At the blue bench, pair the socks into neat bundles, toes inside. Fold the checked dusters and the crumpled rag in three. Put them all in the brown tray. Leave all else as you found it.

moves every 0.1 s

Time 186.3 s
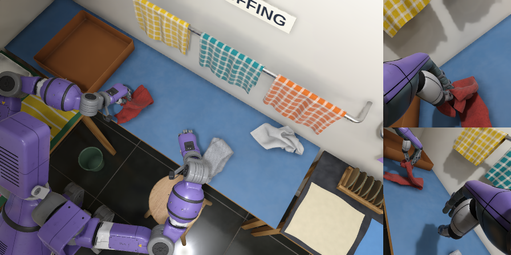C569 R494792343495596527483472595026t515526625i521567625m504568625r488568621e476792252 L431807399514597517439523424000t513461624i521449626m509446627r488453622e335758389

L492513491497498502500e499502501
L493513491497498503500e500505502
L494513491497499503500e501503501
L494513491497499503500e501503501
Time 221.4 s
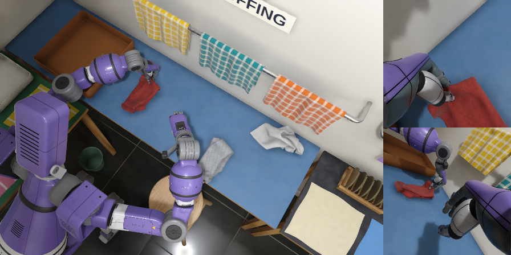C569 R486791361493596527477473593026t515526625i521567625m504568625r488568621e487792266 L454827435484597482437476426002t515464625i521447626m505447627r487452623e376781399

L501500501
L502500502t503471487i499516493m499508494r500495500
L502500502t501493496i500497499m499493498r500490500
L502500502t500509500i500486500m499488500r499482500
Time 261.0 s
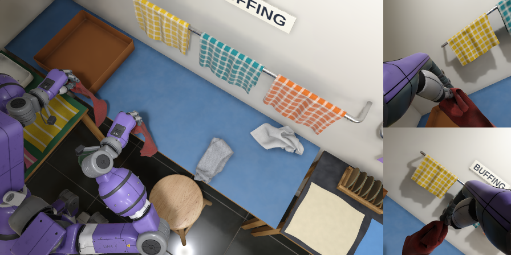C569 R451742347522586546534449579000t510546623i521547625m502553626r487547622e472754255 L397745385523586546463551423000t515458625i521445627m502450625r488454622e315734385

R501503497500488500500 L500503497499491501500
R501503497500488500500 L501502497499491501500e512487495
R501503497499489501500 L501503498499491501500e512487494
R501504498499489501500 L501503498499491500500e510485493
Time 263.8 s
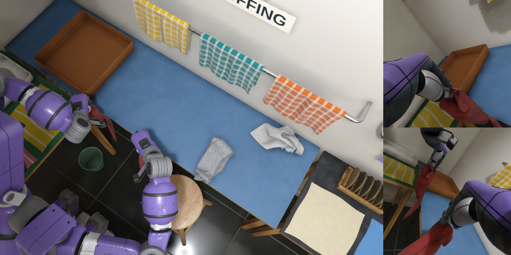C569 R452782340484595527452469582000t510553621i520540621m504556628r487547622e470770240 L399782380492595531526532409000t515457625i521445627m502449625r488454622e345720371

R501523502497500499500 L501522501497500499500
R501523503498500499500 L500523502497500499500
R501522503498500498500e500502501 L501523502497500499500e502510505
R502521502497500498500 L501522502497500499500
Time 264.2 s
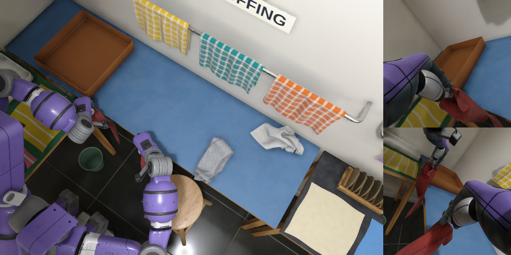C569 R452793341487596523451473583000t510553621i520540621m504556628r487547622e470772240 L399793380493596526526527407000t515457625i521445627m502449625r488454622e347725374

R502518502 L501518501497500499500
R501516503498500499500 L500515502
R501511503 L500511502
R500506501 L500507500499500500500
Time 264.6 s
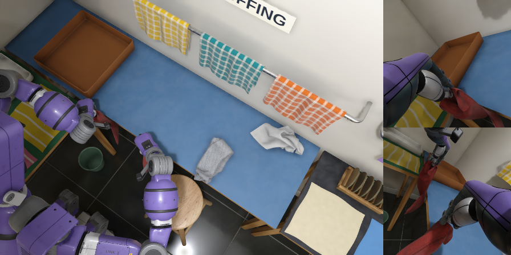C569 R453799342487597521451476584000t510553621i520540621m504556628r487547622e470773242 L399799381493597524526525407000t515457625i521445627m502449625r488454622e347729375

R500502500
hold
hold
hold
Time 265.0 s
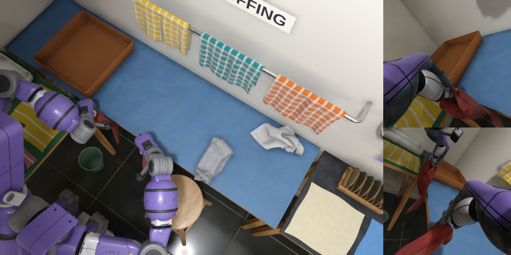C569 R453799342488597521451476584000t510553621i520540621m504556628r487547622e470773242 L399799381493597523526524407000t515457625i521445627m502449625r488454622e347729375

hold
hold
hold
hold
hold
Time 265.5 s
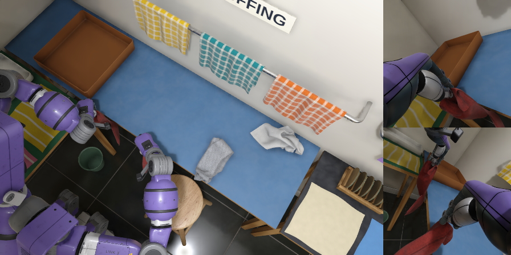C569 R453799342488597521451476584000t510553621i520540621m504556628r487547622e470773242 L399799381493597523526524407000t515457625i521445627m502449625r488454622e347729375

hold
R503502504500502500500 L502501504500502500500
R505503508500504500500 L505503508500504500500
R508505512500506500500 L507505512500505500500
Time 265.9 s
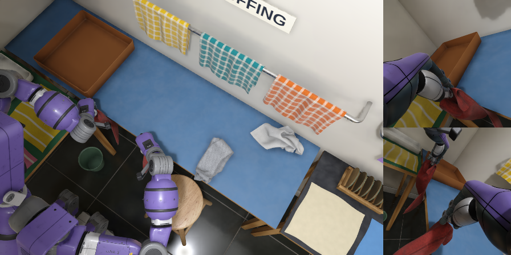C569 R454800344488597521453476585000t510553621i520540621m504556628r487547622e470774243 L400799382494597524524524406000t515457625i521445627m502449625r488454622e347730376

R510506515500507500500 L509507514500506500500
R511507516500508500500 L509507516500506500500
R511507516500508499500 L510507516500506500500e498502502
R511507516500508499500 L510506516500506499500
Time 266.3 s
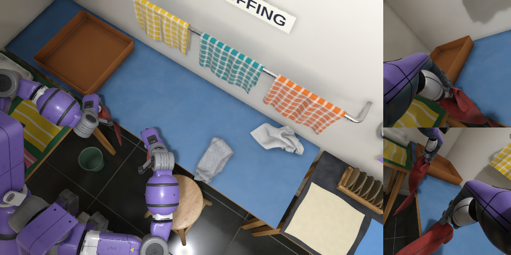C569 R459802350490597522462476589000t510553621i520540621m504556628r487547622e470776247 L404802388496597524516524404000t515457625i521445627m502449625r488454622e346732377

R511506516500508500500 L510506516500507499500
R511507517500508500500 L509507517500507500500
R511507517501508499500 L510507517500507500500
R511507516501509499500 L510508516500508500500
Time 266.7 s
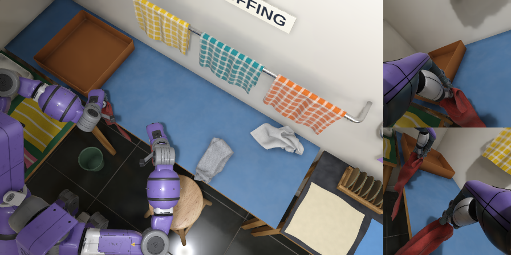C569 R463805356493597523471476593000t510553621i520540621m504556628r487547622e470778252 L408805394498597524508524403000t515457625i521445627m502449625r488454622e345734378

R511507516501510500500 L510508516501509499500
R511508516501511500500 L510507516502509499500e498503502
R511508516501511500500 L510507517501509500500
R511507516502510500500 L510507516501509500500
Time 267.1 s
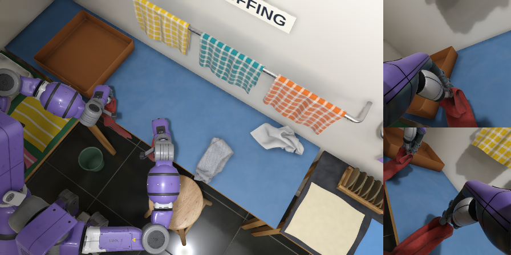C569 R468808364497597525487475596000t510553621i520540621m504556628r487547622e470779256 L413808402501597525494525403000t515457625i521444627m502449625r488454622e344736380

R510507516502510500500e499502510 L510508516501509499500
R511507517501511500500e499501511 L510507517502510499500
R511506516501511500500 L510506517502510499500
R511506516502510499500 L510506517502509499500
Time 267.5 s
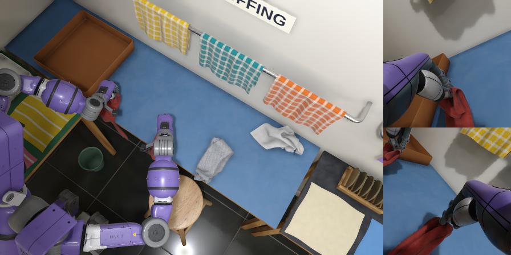C569 R473811371500596527501473596000t510553621i520540621m504556628r487547622e470780261 L417811409505596527481527406000t515457625i521444627m502450625r488454622e342738381

R511506516502510499500 L511506517502508499500
R511506517502510499500 L512505517502508499500
R511505517503510499500 L512505517502509499500
R511505517503510499500 L511505516502509499500
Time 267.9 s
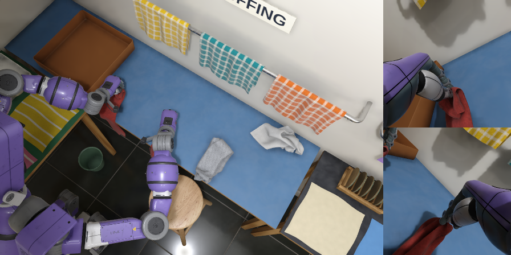C569 R477814378505596529514470594000t510553621i520540621m504556628r487547622e468783266 L422813416509595528470530409000t515457625i521444627m502450625r488454622e342742382

R511504517503511499500 L511504516502508499500e497513504
R510504516502510499500 L511504515502507499500e497514504
R509503514502508499500 L509503514502507499500e499511503
R507501511502507499500 L508501511502506499500e501505501
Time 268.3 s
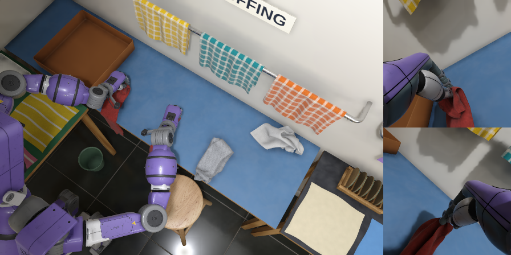C569 R482815384509595531526468591000t510553621i520540621m504556628r487547622e466785273 L426815422513595530462532413000t515457625i521444627m502450625r488454622e341747383

R505503508501505500500 L505503508501505499500
R503500505501503500500 L504500504
L501500502
R500500500
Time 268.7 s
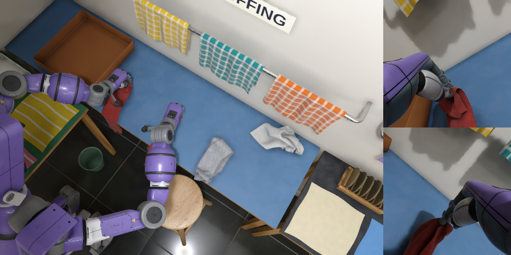C569 R483816387511594532531466589000t510553621i520540621m504556628r487547622e465786275 L429815425516594530458534416000t515457625i521444627m502450625r488454622e341748384

hold
hold
B506500500
B519500500
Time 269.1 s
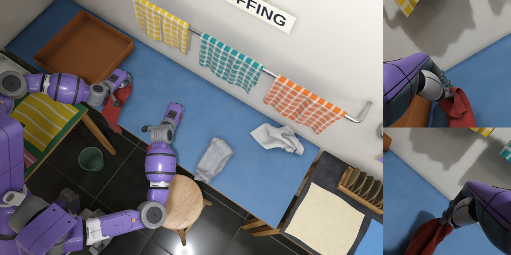C569 R484815387511594532531466589000t510553621i520540621m504556628r487547622e466786276 L429815425516594530458534416000t515457625i521444627m502450625r488454622e342748384

B535501500
B546501500
L502503503500500501500 B548501500
L500500500 B541500500
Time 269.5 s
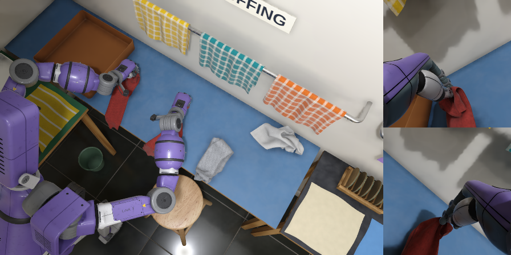C569 R493816401511594532531466589000t510553621i520540621m504556628r487547622e475786289 L438816439515594530458534416000t515457625i521444627m502450625r488454622e351748398

B525500500
hold
hold
hold
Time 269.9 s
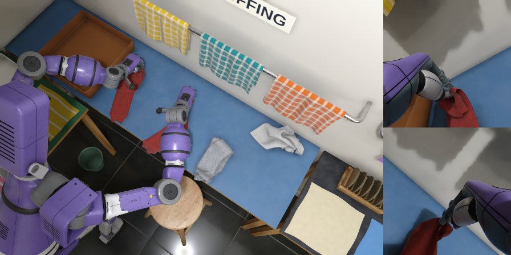C569 R496815406511594532531466589000t510553621i520540621m504556628r487547622e479786295 L442815444515594530458534416000t515457625i521444627m502450625r488454622e355748403

hold
hold
hold
hold
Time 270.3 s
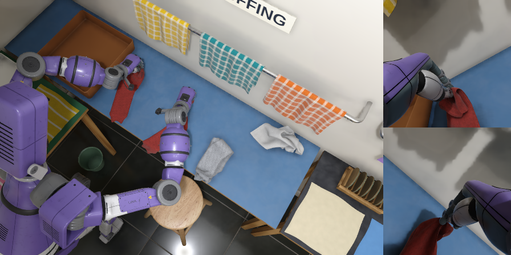C569 R496816406511594532531466589000t510553621i520540621m504556628r487547622e478786294 L441815444515594530458534416000t515457625i521444627m502450625r488454622e354748403

hold
hold
R502501502500502500500 L502501502500502500500
R505501503501504500500 L505501503500504500500
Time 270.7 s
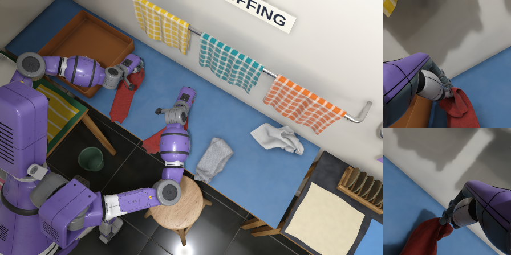C569 R497816406512594532532466588000t510553621i520540621m504556628r487547622e478786295 L442815444515594530457534417000t515457625i521444627m502450625r488454622e354748403

R508503505501506500500 L508503505501505499500
R510504506501507499500 L510503505501507499500
R511504505501508499500 L511504504501508499500
R512503504501509499500 L511503504501508499500
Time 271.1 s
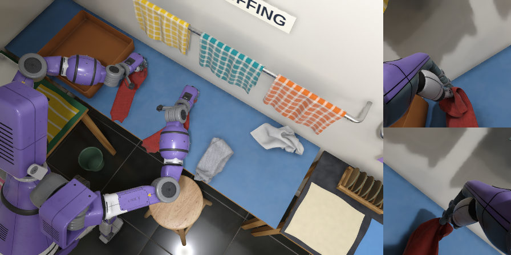C569 R501817408515593532540465584000t510553621i520540621m504556628r487547622e477788297 L446817446519594530450535421000t515457625i521444627m502450625r488454622e355750403

R512504503501509499500 L512504503501507499500
R512504503501508499500 L512504503501507499500
R511504502501508499500 L512504501501508499500
R511503501501509499500 L512504501501508499500
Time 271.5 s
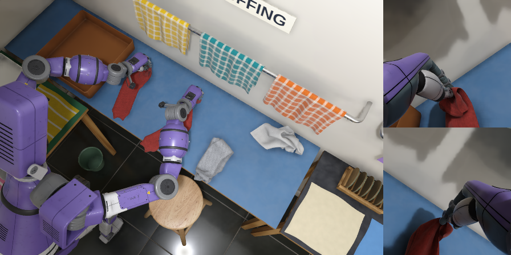C569 R506818409520593531550463579000t510553621i520540621m504556628r487547622e475790300 L451818447523593529442537427000t515457625i521444627m502450625r488454622e357753403

R512504500501509499500 L512504501501507499500
R513504500501508499500 L513504500500507500500
R513504498501508499500 L514505498500507500500
R513504497501508500500 L514505497500507500500
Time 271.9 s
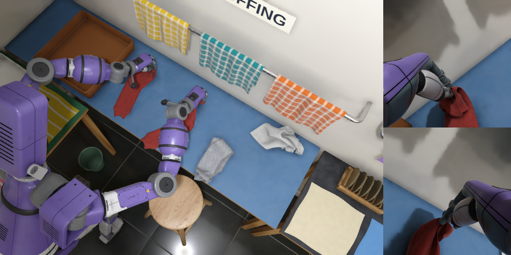C569 R511820409524592530558461571000t510553621i520540621m504556628r487547622e474791302 L456820447526593527435537434000t515456625i521444627m502450625r488454622e360756401

R513504496500508500500 L514505497500507500500
R514504495500508499500 L515504496500508500500
R515503494501508499500 L516505495500507500500e508511495
R516504493501508499500 L516505493500507500500e507515496
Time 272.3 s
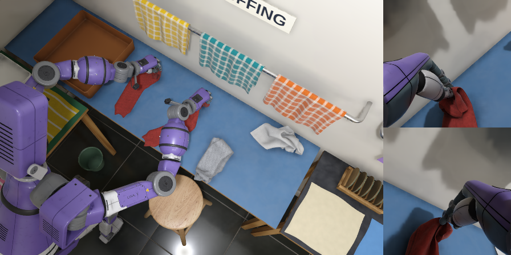C569 R517821407528592527566461564000t510553621i520540621m504556628r487547622e473792304 L463822445529593524428537441000t516456625i521444627m502450625r488454622e364759399

R514504493501508499500 L515505493500506499500e507514496
R512504493500507499500 L514504494500506499500e507511495
R510502494500505499500 L511503495500505500500e507509496
R508501496500504499500 L508502496500504500500e506506497
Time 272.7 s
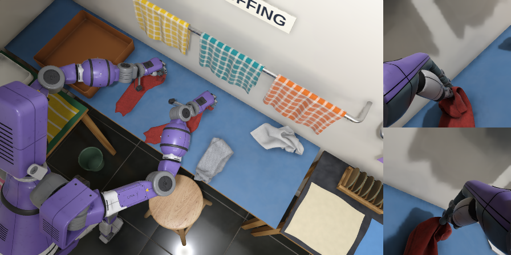C569 R522823404531592525571460558000t510553621i520540621m504556628r487547622e472793304 L468824442531593521424537447000t516456624i521444627m502450625r488454622e367763398

R505501497 L505501497e504503498
Le502500499
hold
hold
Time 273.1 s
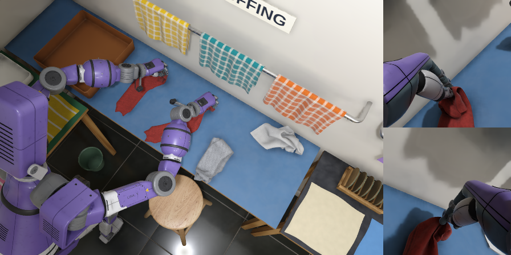C569 R524823403533591525572459556000t510553621i520540621m504556628r487547622e472793304 L469824441531593520423537449000t516456625i521444627m502450625r488454622e368764397

hold
hold
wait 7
L497495498500501500500
L493488496501503500500
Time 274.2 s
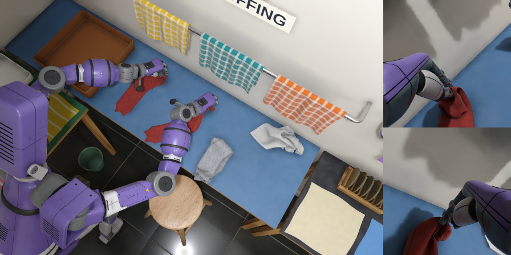C569 R524823403533591525572459556000t510553621i520540621m504556628r487547622e472793304 L469823441531593520422537449000t516456624i521444627m502450625r488454622e368763398

L489480494501504499500
L486476493500505499500
L485475492500505499500
L485474491500505499500e477477508
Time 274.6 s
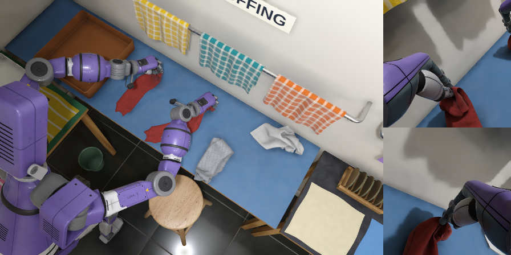C569 R524823403533591525572459556000t510553621i520540621m504556628r487547622e472793304 L463813438534592519420539455000t516456624i521444627m502450625r488454622e358757402

L486475490500505499500e478478506
L485474491501506499500e479477505
L485475491500506500500
L485473491500506499500
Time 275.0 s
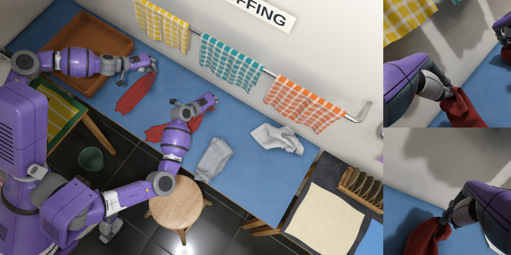C569 R524823403533591525572459556000t510553621i520540621m504556628r487547622e472793304 L458804435537591518417541461000t516456624i521444627m502450625r488454622e350748404

L484474491500505499500
L484475491500505499500
L485475491500506499500
L485475490500507499500
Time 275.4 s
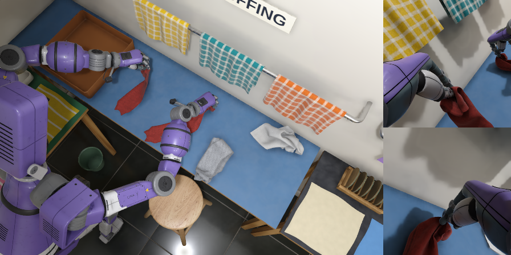C569 R524823403533591525572459556000t510553621i520540621m504556628r487547622e472793304 L451792430540590515415543468000t516456624i521444627m502450625r488454622e341739404

L484473491500507499500
L484473491500507499500e484473492
L485472491500507499500e482479493
L485472491500507499500e477494499
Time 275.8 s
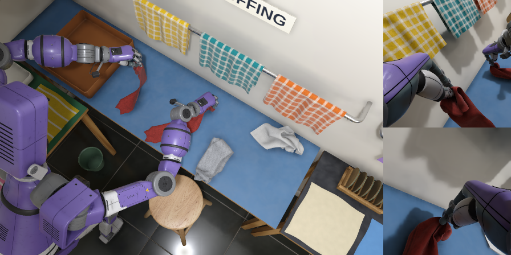C569 R524823403533591525572459556000t510553621i520540621m504556628r487547622e472793304 L445780427543590511413544477000t516456624i521444627m502450625r488454622e334729402

L485472491500507499500e473510505
L484472491500508499500e472520508
L484472491500508499500e476516505
L484471491500508499500
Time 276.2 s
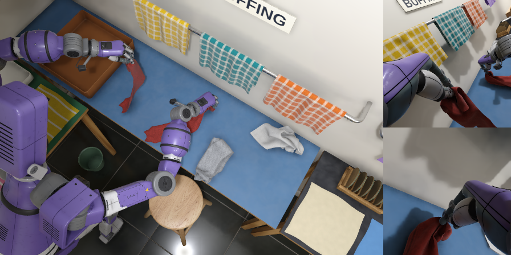C569 R524823403533591525572459556000t510553621i520540621m504556628r487547622e472793304 L438768423546589507412546486000t516456624i521443627m502450625r488454622e323734404

L485473491500508499500
L484474491500508498500
L484476490500508498500
L483477489500507499500
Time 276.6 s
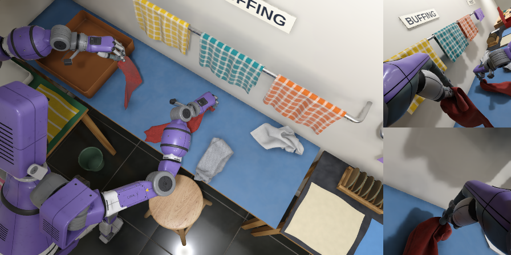C569 R524823403533591525572459556000t510553621i520540621m504556628r487547622e472793304 L432758419548588502412548496000t516456624i521443627m502450625r488454622e316737404

L483479489500507499500
L485482489500507499500
L490490493500505499500
L496496497
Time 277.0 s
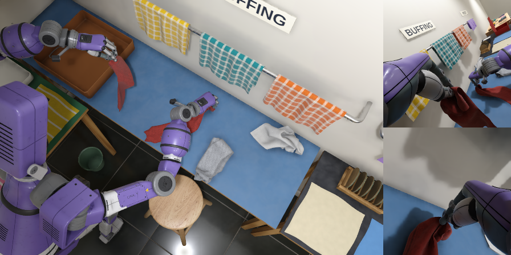C569 R524823403533591525572459556000t510553621i520540621m504556628r487547622e472793304 L426752415549587499413549503000t516456624i521443627m502450625r488454622e311738404

hold
hold
hold
L493495495500503500500e495497498
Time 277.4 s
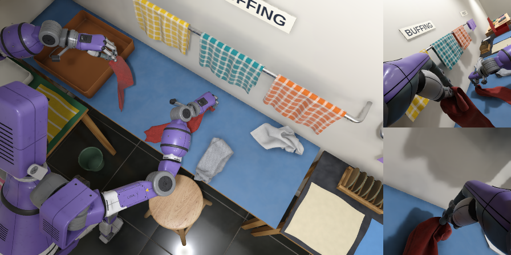C569 R524823403533591524572459556000t510553621i520540621m504556628r487547622e472793304 L426752415549587498413549503000t516456624i521443627m502450625r488454622e311739404

L486490489500507499500
L481487484500509499500
L479489483500510500500
L479490482500511500500
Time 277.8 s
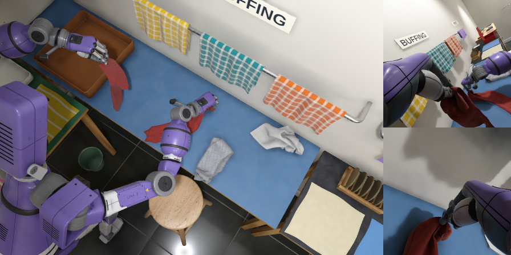C569 R524823403533591525572459556000t510553621i520540621m504556628r487547622e472793304 L418747408550587492415550515000t516456624i521443627m502450625r488454622e307740403

L478491481499511500500
L476491479499511500500
L475491478500512501500e487503496
L476494479500512501500e489501496
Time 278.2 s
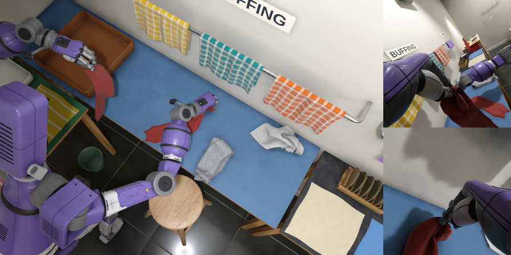C569 R524823403533591525572459556000t510553621i520540621m504556628r487547622e472793304 L410743400548587485418550526000t516456624i521444627m502450625r488454622e301742401

L478495480500511500500e489502496
L479497481500510500500
L478500480500510501500
L480506478500510502500
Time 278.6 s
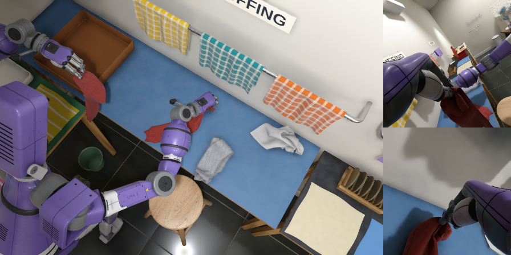C569 R524823403533591525572459556000t510553621i520540621m504556628r487547622e472793304 L399742391545587478423549540000t516456624i521443627m502450625r488454622e296744400

L482512476500509502500
L485518476500508502500
L487522480501507502500
L492523487501506502500e493505497
